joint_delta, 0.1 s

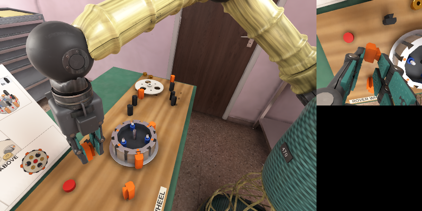R joints 124 2 61 85 129 70 96, 719 208 141, 0 0 -100, -49 -87 -1, 26. Torso joints 509. Camera 518 388 463, 18 -78 -60, -95 -30 10

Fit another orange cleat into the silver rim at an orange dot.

R525549499578493491500474
